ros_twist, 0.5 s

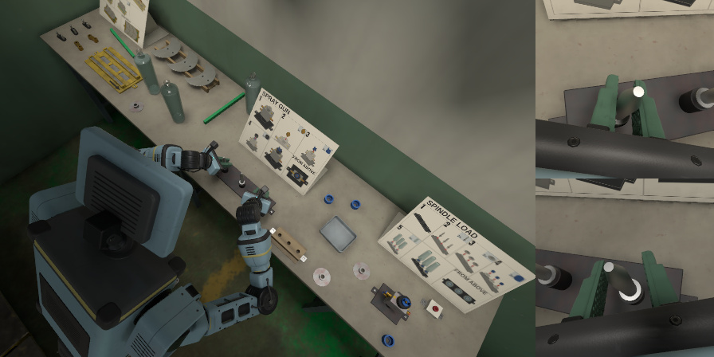R 627 -113 81, 70 27 -66, 35 -94 -1, 36. L 630 98 75, 69 -25 -68, -35 -94 0, 15. Base. Camera 239 -385 1190, 37 24 -90, 67 -74 7

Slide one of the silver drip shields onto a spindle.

right_twist: {linear: {x: 0.000, y: 0.000, z: 0.000}, angular: {x: 0.00, y: 0.00, z: 0.00}}
right_gripper: {position: 0.036}
left_twist: {linear: {x: 0.000, y: 0.000, z: -0.004}, angular: {x: -0.01, y: 0.00, z: 0.00}}
left_gripper: {position: 0.036}
cmd_vel: {linear: {x: 0.000, y: 0.000}, angular: {z: 0.000}}
